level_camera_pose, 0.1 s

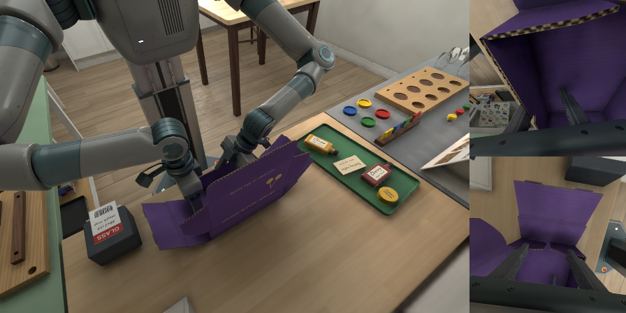R -148 585 339, 1 100 -2, -53 2 85, 87. L -86 652 458, -51 83 -20, 53 12 -84, 55. Base. Camera 674, -4 75 66, 100 5 0
R463646335501600498447502585087 L478663364449583480553512416055 B500500500

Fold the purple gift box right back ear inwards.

R463648335500600500447500585088 L478667364448584483552515416056
